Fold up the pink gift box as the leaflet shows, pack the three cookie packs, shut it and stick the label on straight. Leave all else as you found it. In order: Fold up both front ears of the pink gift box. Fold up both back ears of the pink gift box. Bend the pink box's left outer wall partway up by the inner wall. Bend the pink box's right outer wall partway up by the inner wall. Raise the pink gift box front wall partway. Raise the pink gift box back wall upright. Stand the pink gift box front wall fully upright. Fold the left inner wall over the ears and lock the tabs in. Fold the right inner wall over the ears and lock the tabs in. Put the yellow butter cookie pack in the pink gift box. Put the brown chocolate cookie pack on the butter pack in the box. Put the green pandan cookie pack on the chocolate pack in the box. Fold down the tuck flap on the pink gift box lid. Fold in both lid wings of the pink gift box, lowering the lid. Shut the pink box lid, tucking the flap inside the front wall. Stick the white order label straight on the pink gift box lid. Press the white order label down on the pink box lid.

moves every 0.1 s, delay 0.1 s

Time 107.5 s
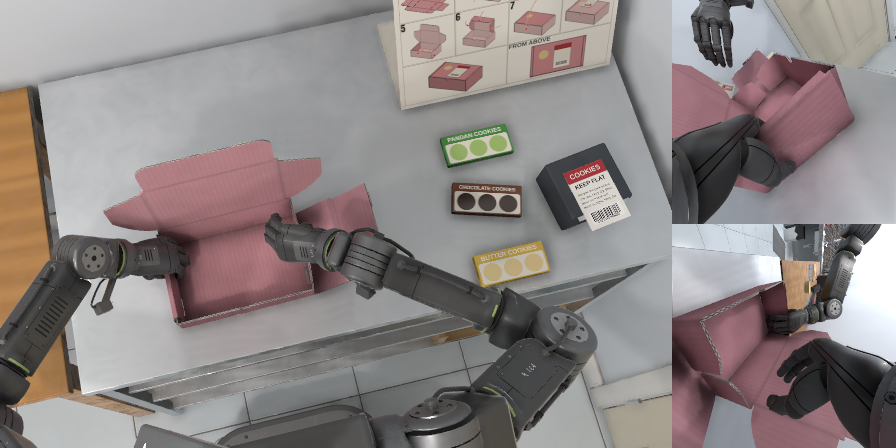C573 R485814345486574565402500478024t513521604i517557605m503557605r489558602l477559592e580784292 L429844334505600501403505476003t514467603i519451604m504450603r490451601l478450592e379783264

R488500488490516511500t500504500i500495500m500495500r500495500l500495500e487524483
R487502488491517513500t500503500i500495500m500495500r500495500l500495500e484529476
R487503488492518513500t500503500i500495500m500495500r500495500l500495500e483529473
R488502488492518513500t500504500i500495500m500495500r500495500l500495500e481528471
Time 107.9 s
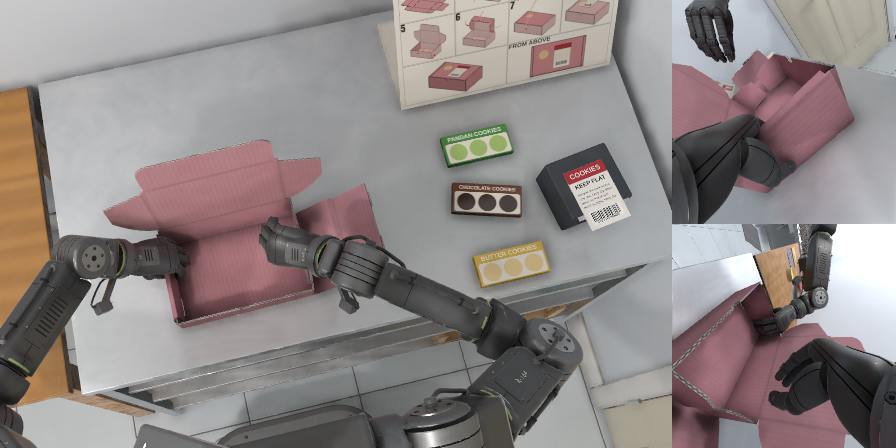C573 R481813341487581557401486497013t513526604i517551605m503551605r489551602l477553592e577790289 L429844334505600501403505476003t514467603i519451604m504450603r490451601l478450592e379783264

R488503488492518513500t500504500i500495500m500495500r500495500l500495500
R488503487492518514500t500504500i500495500m500494500r500495500l500495500
R488503487492518513500t500504500i500494500m500495500r500495500l500495500
R488503487492517513500t500504500r500496500 Lt503471483i498518491r500505498l500501500
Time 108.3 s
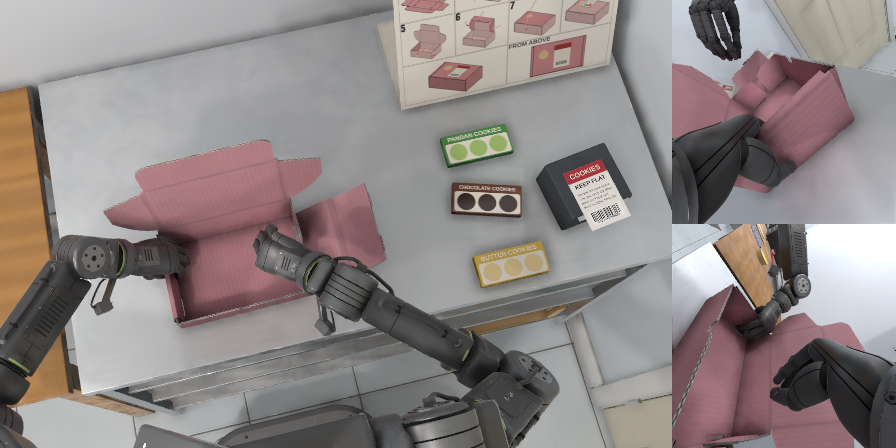C573 R476814337485585551406471520002t513530604i517545606m503544606r489545602l476547592e570799279 L429844334505600501403505476003t514467603i519451604m504450603r490451601l478450592e379783264

R488502488492517513500t500504500
R488503488492517513500t499504500
R488503488492518513500t500503499i500497499m500499499
R486503488491518513500t501515494i499491497m500496498
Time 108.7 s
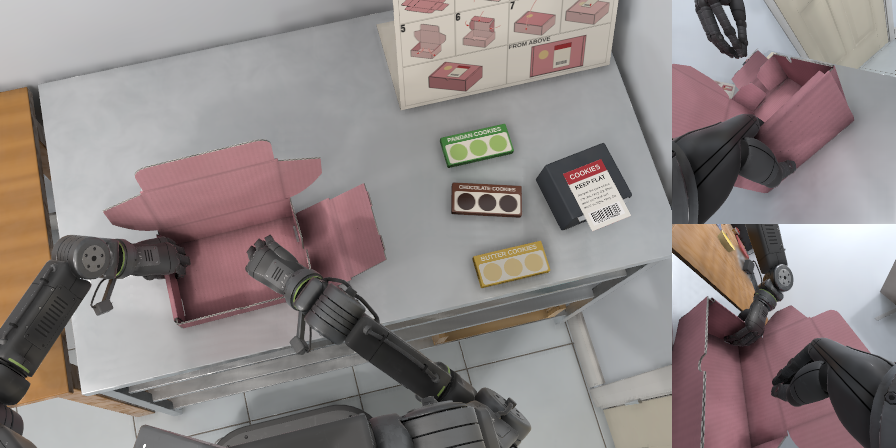C573 R472815332482587546418461542000t513533605i517543606m503542606r489542602l476544592e560807266 L429844334505600501403505477003t513467603i518451604m504450603r489451601l477450592e379783264

R478503487488515512500t504527485i499484492m501492495e460512469
R469504487486512512500t503520490i499488494m501495497e463509486
R463505487484510511500t502509496i500492497m500498499e467506500
R461505487483509511500t501499500i501497499m499501500e471504507
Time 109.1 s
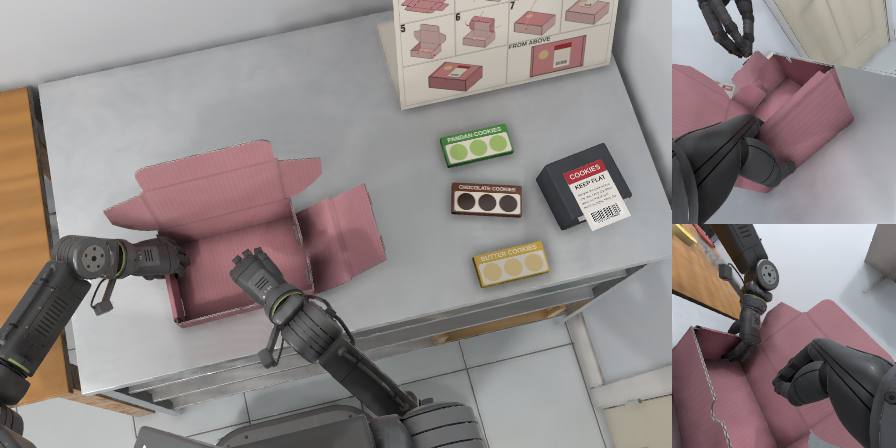C573 R465817328477590538432457560000t512538603i517543605m504540604r489542602l476544592e547811255 L429844334505600501403505477003t513467603i518451604m504450603r489451601l477450592e379783265

R460505487483509512500t500498500i500497499e473503510 Lt503472484i499518492m500506497r501506498
R460506486482509512500e475502511
R460506486483509512500e475501512
R462506487484509511500m500499500e477500513
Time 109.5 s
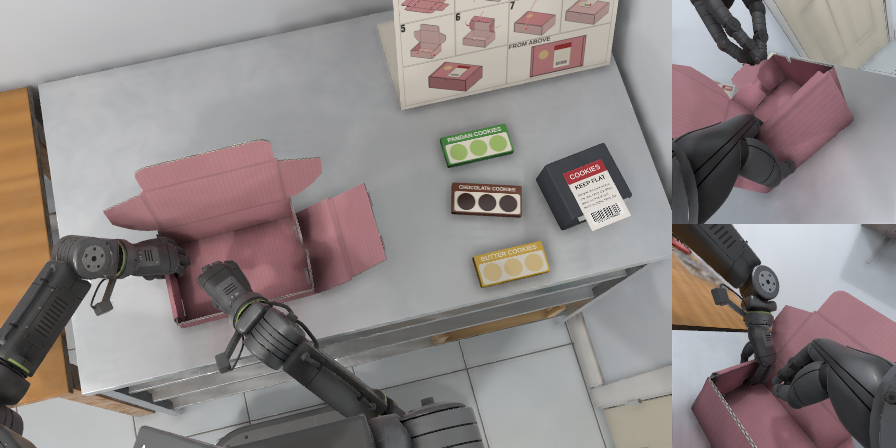C573 R449819322467592520447464577000t512535603i518542605m503541604r489542602l476544592e537813257 L429844334505600501403505477003t513467603i516451604m504450603r489451601l477450592e379783265

R471507490488506508500e485499511
R481509494e493499510
R488511496e498499508
R492511498e500500507
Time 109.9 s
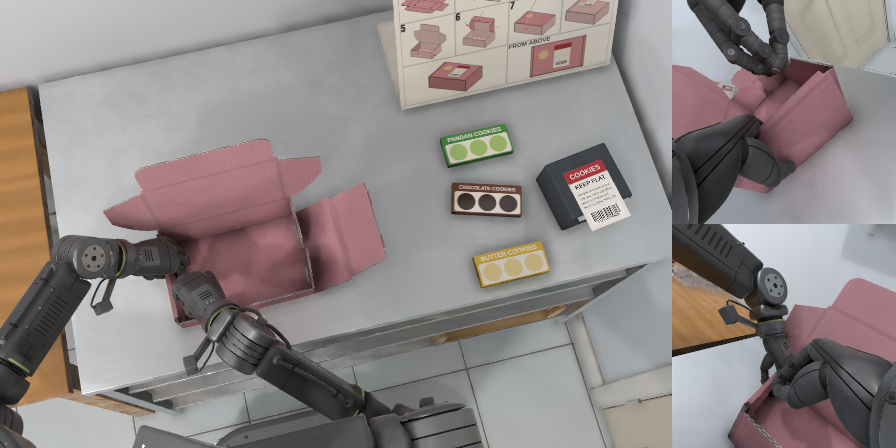C573 R438822318460591511455471585000t512535603i518542605m503541605r489542602l476544592e531812261 L429844334505600501403505477003t513467603i515451604m504450603r490451601l477450592e379783265

R495508498e501500505
Rt501502499
Lt503472485i501517492r501506497l499501499
hold
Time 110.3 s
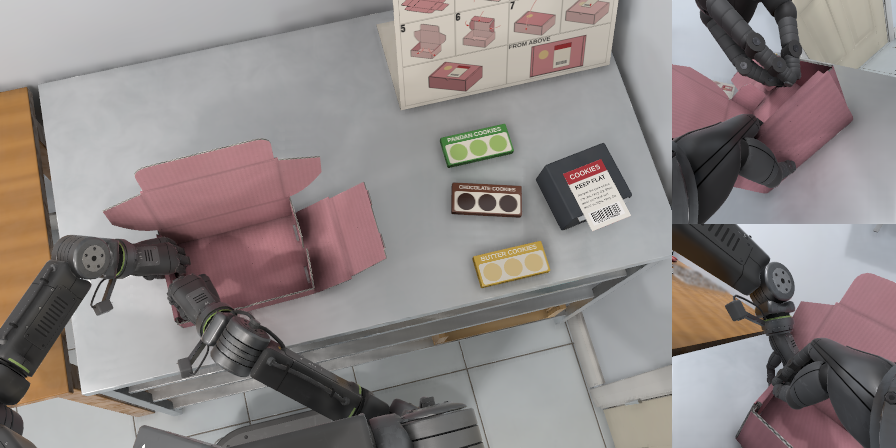C573 R436825318460591510455471585000t512535603i518542605m503541605r489542602l476544592e530812263 L429844334505600501403505477003t513467603i515451604m504450603r490451601l477450592e379783265

Rt500502500
hold
hold
R501499499
R502498499t501503499
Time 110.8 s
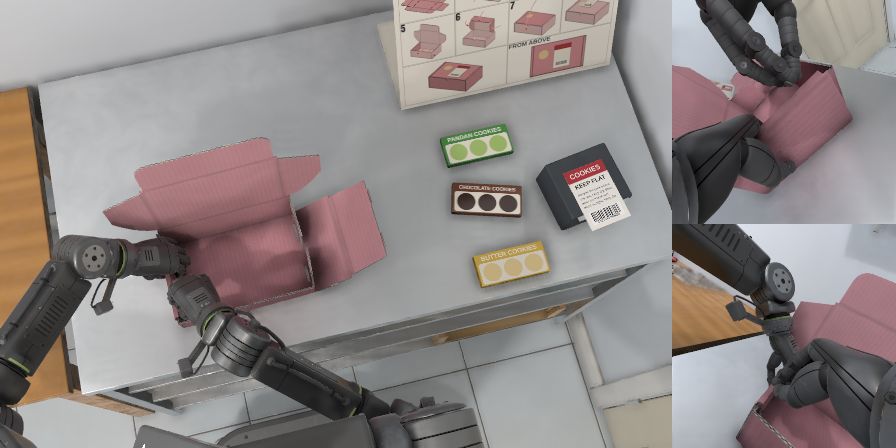C573 R436825318460591510455471585000t512535603i518542605m503541605r489542602l476544592e531812263 L430844334505600501403505477003t513467603i514451604m504450603r490451601l476450591e379783265

hold
hold
Lt502473485
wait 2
Lt501478490i503514495m500504498r501505498
Lt500482493i503511496m500503499r500504498
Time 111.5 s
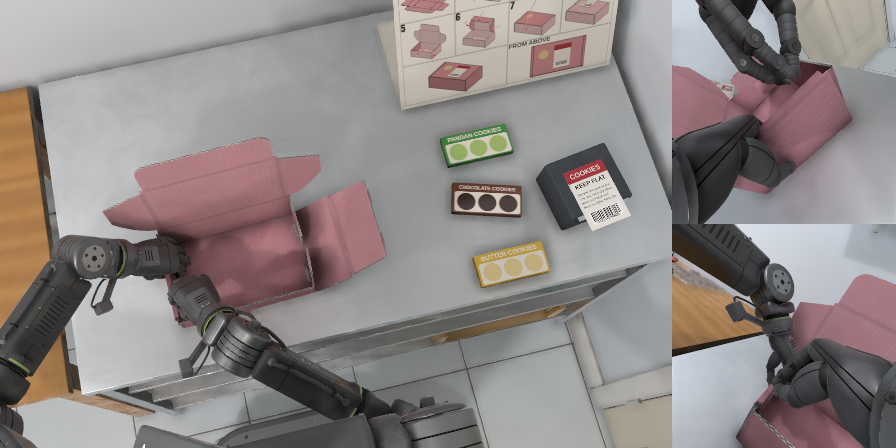C573 R437824318460591510455471585000t512535603i518542605m503541605r489542602l476544592e531812263 L430844334505600501403505477003t513467603i514451604m504450603r490451601l476450591e379783265

L501504500t499485494i502510496m500502499
L501504499t499487495i500510496r500503498
Lt499487495i500509497m500502499
Lt499488495i500508497m500501499
Lt499489496i500507498r501502499
Rt501503500i499497499 Lm500501500
R501501499 Lr500501499l501500500
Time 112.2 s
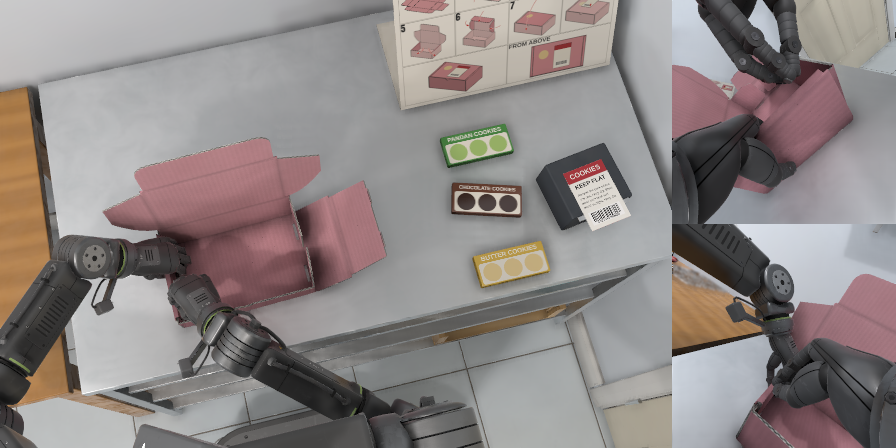C573 R437824318460591510455471585000t512535603i518542605m503541605r489542602l476544592e531812263 L430844334505600501403505476005t513468603i518451605m504450602r490451600l476450591e379783265

R502504500
R503507500t501502499i500497499 L501504499
R502508500 Lt500490496r500501500
R502508500 Ll500499500
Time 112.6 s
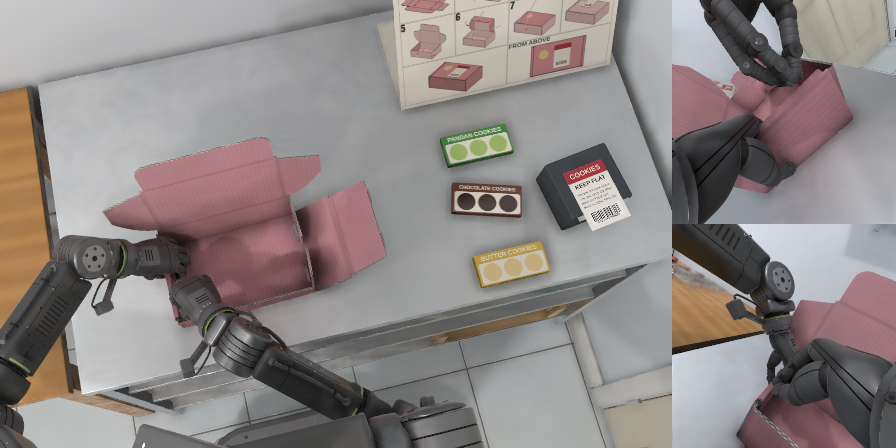C573 R437826318460591510455471585000t512535604i517543606m503541605r489542602l476544592e531812262 L430845334505600501403505476005t512468603i518451605m504450603r490450600l477450591e379783265

R501508500
R501508500 L501504499
R501511500
R501513500
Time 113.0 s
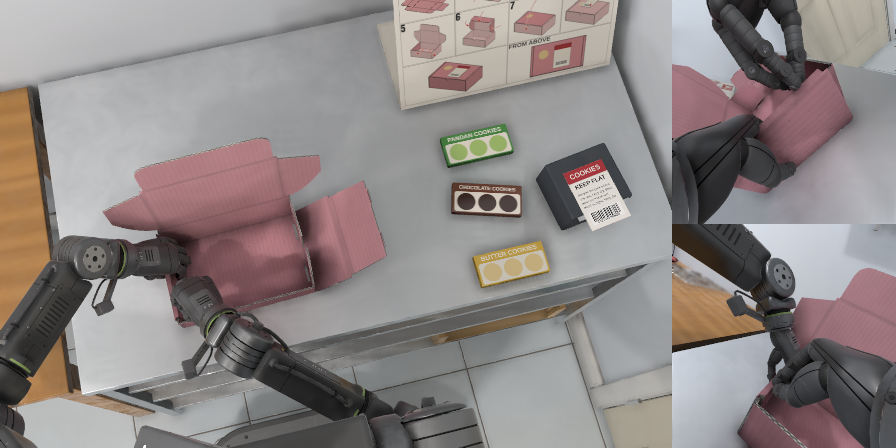C573 R437827318459591511456470584000t512535604i518543606m503541605r489542602l476544592e532812262 L430845334505600501403505476005t512468603i518451605m504450603r490450600l477449591e379783265

R501515500 L501504499
R500515500t501503500i499496499
R500516500 L500505499
hold
